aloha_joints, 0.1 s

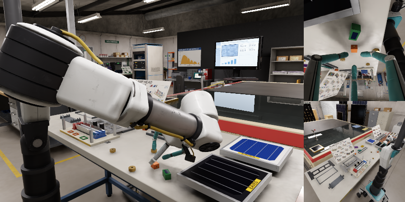R joints 90 104 -115 101 -46 68 14, 327 -383 56, 9 71 -70, -81 46 36, 40, tips 0 -26 199, 23 13 200, -23 13 199. Torso joints 379. Base. Camera -93 -925 374, 59 79 -18, 80 -60 -2
[1.567, 1.824, -2.008, 1.771, -0.794, 1.188, 0.247, 0.23, 0.000, -0.026, 0.199, 0.023, 0.013, 0.200, -0.023, 0.013, 0.199, 0.379, 0.000, 0.000, 0.000]

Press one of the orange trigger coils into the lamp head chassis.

[1.545, 1.795, -2.058, 1.777, -0.777, 1.112, 0.216, 0.23, 0.000, -0.026, 0.199, 0.023, 0.013, 0.199, -0.023, 0.013, 0.199, 0.379, 0.000, 0.000, 0.000]
